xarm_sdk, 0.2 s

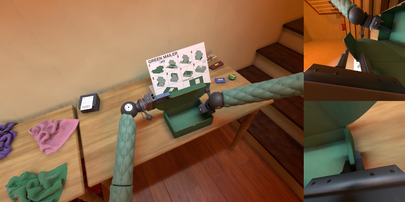R 743 -388 806, 43 -1 -90, -3 -100 -1, 9. L 784 -168 1016, -3 -100 0, 30 -1 -95, 34. Base. Camera 239 74 1659, 64 -18 -75, -39 -92 -11
right.set_servo_cartesian([742.6, -387.8, 806.3, -179.6, -25.3, -1.7])
right.set_gripper_position(71)
left.set_servo_cartesian([783.8, -168.4, 1015.6, -89.9, 17.5, 178.4])
left.set_gripper_position(263)
base.move(0.0, 0.0, 0.0)

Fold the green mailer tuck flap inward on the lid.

right.set_servo_cartesian([743.6, -387.6, 802.1, -179.5, -27.4, -0.4])
right.set_gripper_position(0)
left.set_servo_cartesian([779.2, -168.5, 1008.6, -90.0, 39.1, 178.3])
left.set_gripper_position(234)
base.move(0.0, 0.1, 0.0)
